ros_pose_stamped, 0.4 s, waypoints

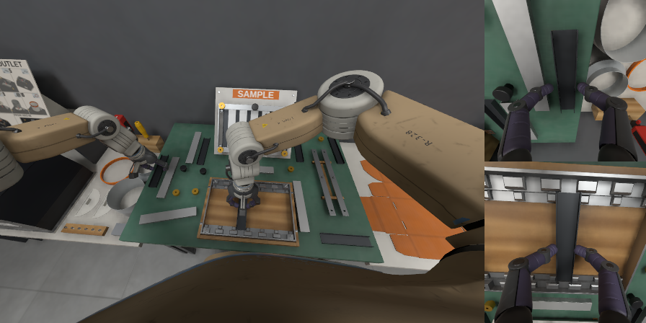R 302 -41 36, -5 1 -100, 21 98 0, 25, tips 0 -20 145, 0 22 146. L 515 294 24, 20 -4 -98, 18 98 0, 39, tips 0 28 146, 0 -27 146. Base. Camera 91 -8 598, 58 -8 -81, -14 -99 0
right_pose: {position: {x: 0.3015, y: -0.0409, z: 0.0363}, orientation: {x: -0.104, y: -0.994, z: -0.002, w: 0.027}}
right_gripper: {position: 0.0251}
right_thumb: {thumb_x: 0.0000, thumb_y: -0.0202, thumb_z: 0.1453}
right_index: {index_x: 0.0000, index_y: 0.0216, index_z: 0.1461}
left_pose: {position: {x: 0.5154, y: 0.2943, z: 0.0237}, orientation: {x: 0.090, y: 0.991, z: -0.010, w: 0.103}}
left_gripper: {position: 0.0386}
left_thumb: {thumb_x: 0.0000, thumb_y: 0.0280, thumb_z: 0.1458}
left_index: {index_x: 0.0000, index_y: -0.0272, index_z: 0.1465}
base: {forward: 0.0000, left: 0.0000, turn_left: 0.000}

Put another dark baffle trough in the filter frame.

right_pose: {position: {x: 0.3045, y: -0.0415, z: 0.0301}, orientation: {x: -0.104, y: -0.995, z: -0.001, w: 0.009}}
right_gripper: {position: 0.0106}
right_thumb: {thumb_x: 0.0000, thumb_y: 0.0051, thumb_z: 0.1330}
right_index: {index_x: 0.0000, index_y: -0.0162, index_z: 0.1264}
left_pose: {position: {x: 0.5155, y: 0.2945, z: 0.0177}, orientation: {x: 0.090, y: 0.990, z: -0.009, w: 0.104}}
left_gripper: {position: 0.0150}
left_thumb: {thumb_x: 0.0000, thumb_y: 0.0213, thumb_z: 0.1458}
left_index: {index_x: 0.0000, index_y: -0.0191, index_z: 0.1465}
base: {forward: 0.0002, left: 0.0000, turn_left: 0.000}
